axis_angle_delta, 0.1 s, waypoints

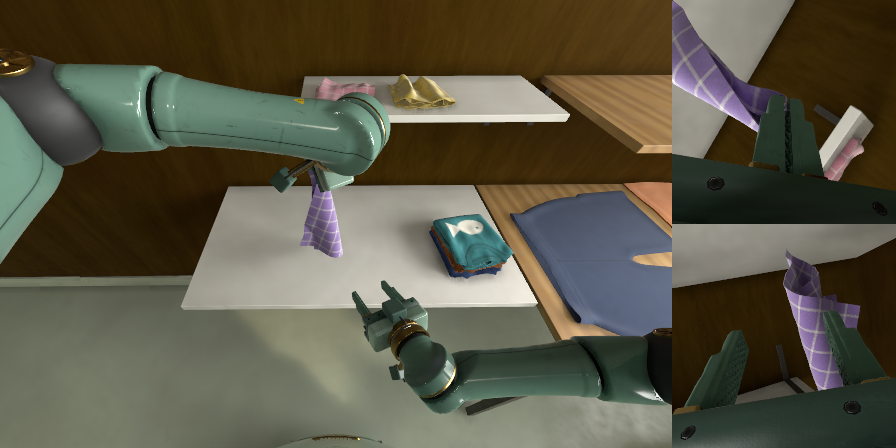R 400 -76 914, 86 35 -38, -38 92 0, 60. L 547 47 1146, 68 30 -66, 57 34 75, 2. Base. Head 0 48. Camera 122 0 1443, 67 0 -74, 0 -100 0

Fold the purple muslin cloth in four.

right position: -0.1 1.3 -0.3; rotation: -0.01 -0.03 -1.00 2.8
left position: 0.1 0.1 0.1; rotation: 0.00 0.01 1.00 9.9; gripper: 0.4
base: 0.0 0.0 0.0
head: -0.2 0.0
